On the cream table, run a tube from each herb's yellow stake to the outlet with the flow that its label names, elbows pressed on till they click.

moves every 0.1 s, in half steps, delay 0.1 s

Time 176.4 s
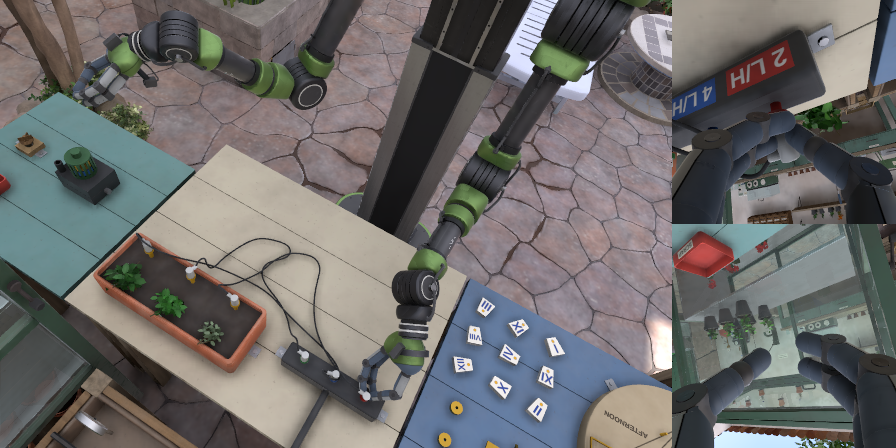C557 R392668426429545446554485417020t500481645i512518646m488518646e504688477 L551733298452570447552474419000t500509644i512500643m488489647e616691415

L512458512511506492500t500492497i500502500m500513495
L522460528519512484500t500497499i500498501m500510496
L532464549532522471500
L537468566541530460500
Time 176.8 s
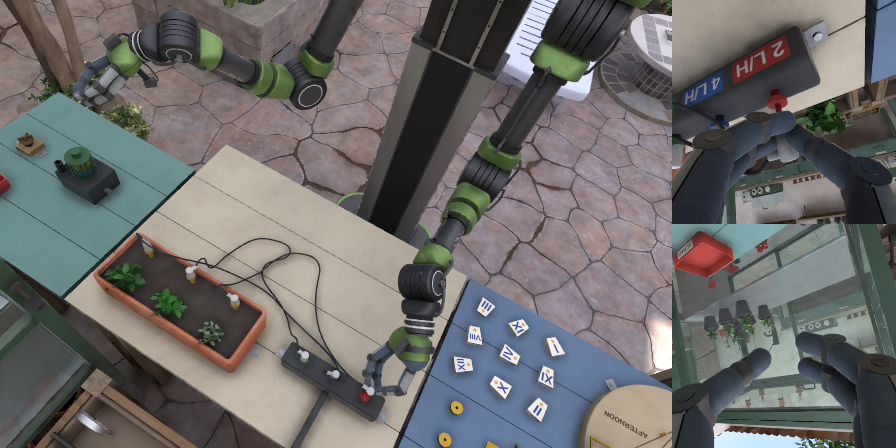C557 R392668426429545446554485417020t500481645i512518646m488518646e504688477 L553727302455577455546477414000t500510644i512499644m488489648e617691415

L536472582547536452500t500495498i500501500
L533480593548540445500t500493497i500502499m500512495
L531490601547540443500t500491497i500503499m500513495
L530498605545540439500t500490496i500504498m500514494
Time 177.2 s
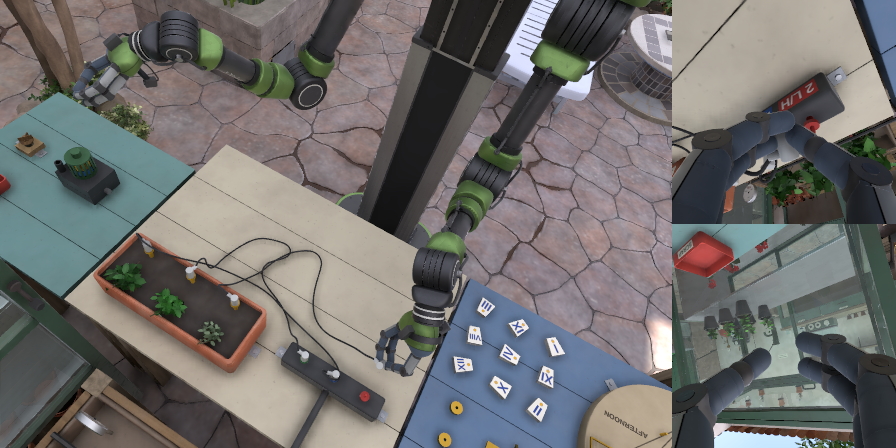C557 R392668426429545446554485417020t500481645i512518646m488518646e504688477 L559724316474595485523491403000t500509644i512500644m488489647e616691413

L529506607541540438500t500489495i500505498m500515493
L526516608539538437500t500488494i500506497m500517492
L522526606536538435500
L520536603532538433500t500488494
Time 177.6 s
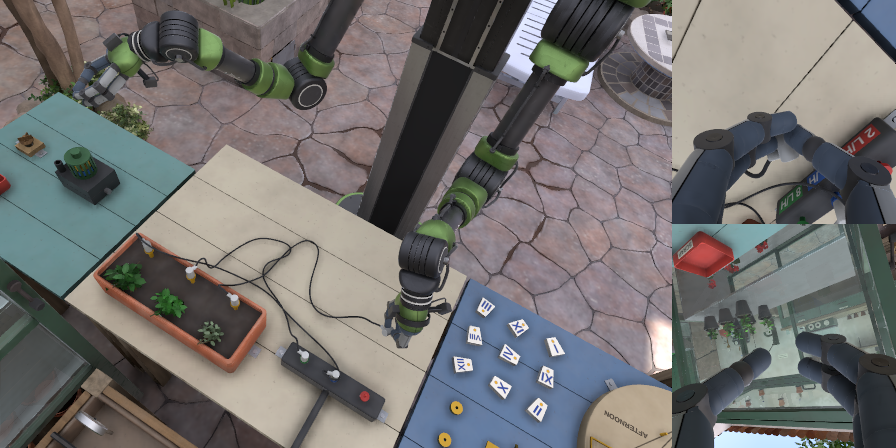C557 R392668426429545446554485417020t500481645i512518646m488518646e504688477 L564727334507599508501508400000t500508644i512501643m488489647e612690413

L517546595528538432500
L513554584525538430500
L510564571521538428500
L507570559516536430500t500491496i500503498m500516493
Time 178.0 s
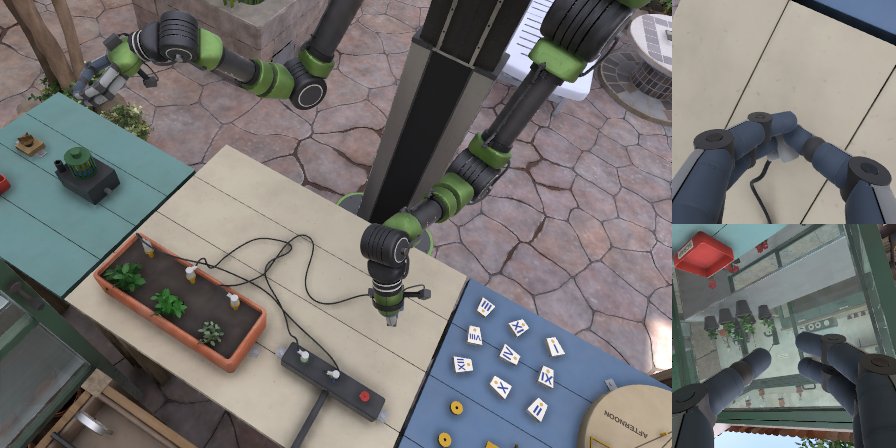C557 R392668426429545446554485417020t500481645i512518646m488518646e504688477 L567735348547587517487525404000t500508644i512501643m488489647e607689415

L504570542511528445500t500496499i500499500m500512495
L503564526506520465500t500497500i500498501m500511496
L503550512502510481500t500497499
L504536506t500495498m500510496
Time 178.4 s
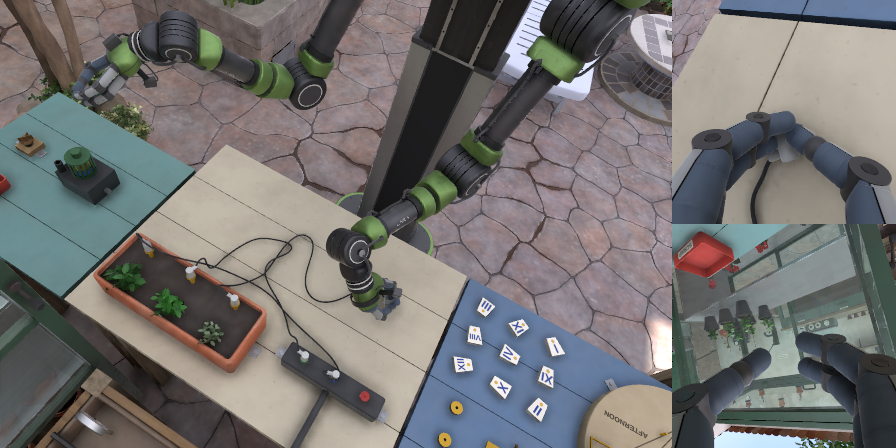C557 R392668426429545446554485417020t500481645i512518646m488518646e504688477 L568745354569571513482534408000t500510645i512499644m488489647e601687415

L504524502m500509496
L504518502t500496498m500507497
Lt500499500m500503499
L502508501501500503500t500502501i500499500m500501500
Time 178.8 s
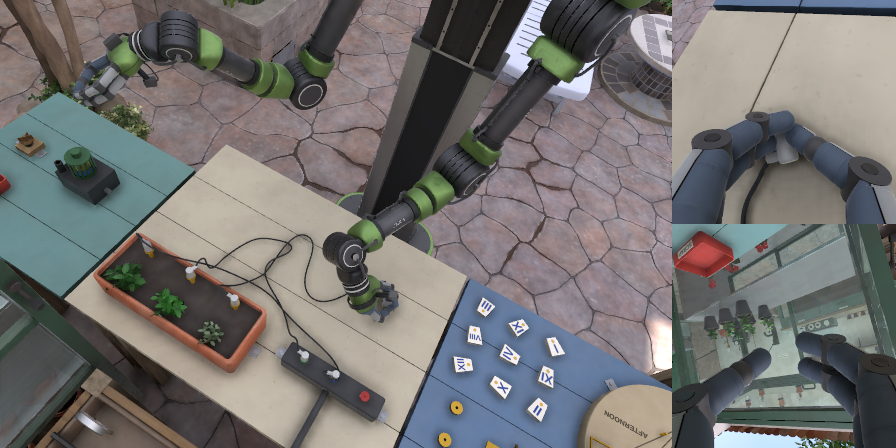C557 R392668426429545446554485417020t500481645i512518646m488518646e504688477 L568748354571570512482534408000t500509644i512499644m488488648e600687414

Lt500503501i500498500m500499500
Lt500505500i500496500m500498499
Lt500506500i500495500m500497499
Lt500511501i500486502m500493499
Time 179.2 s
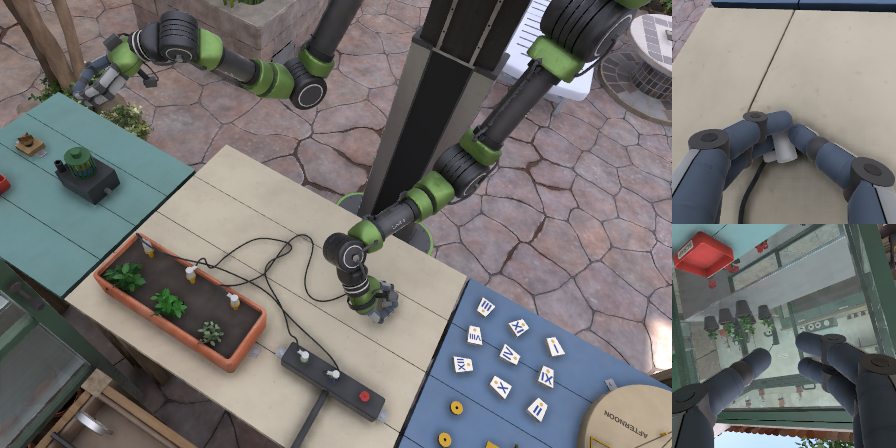C557 R392668426429545446554485417020t500481645i512518646m488518646e504688477 L568749353570570512482534408005t500512644i512496644m488485647e600687414

Lt500512501i500487502m500493499
Lt500514502i500488502m500496500
Lt500514502m500499500
L503500499t500513503m500501500
